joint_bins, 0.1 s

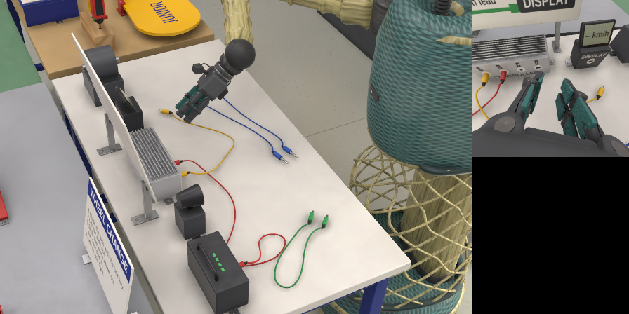R joints 88 48 92 127 45 78 95, 739 -97 108, 71 9 -70, -11 -97 -23, 34. Torso joints 578. Camera 967 1432 1313, -18 -72 -67, -97 23 2

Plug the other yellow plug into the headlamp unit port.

130 126 120 129 113 149 138 81 128
